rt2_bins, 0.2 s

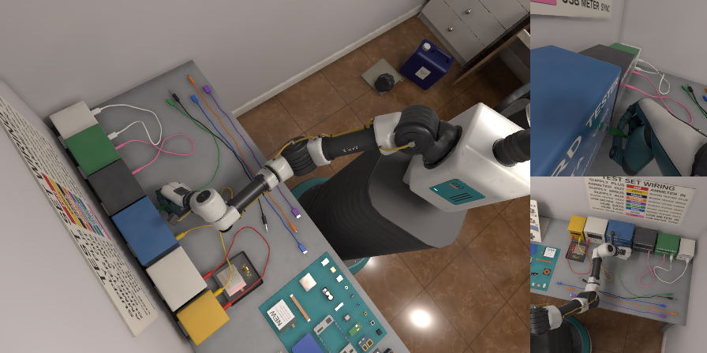R 465 -656 34, 40 -15 -91, -36 -93 0, 2, tips 18 34 106, 18 58 108, 6 45 62, -10 43 56, -22 42 51. Base. Camera 591 -435 1118, -35 0 -94, -51 84 18

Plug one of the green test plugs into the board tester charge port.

0 129 127 129 128 128 128 255 129 130 126 128 126 126 128 128 128 128 128 128 128 128 128 128 128 128
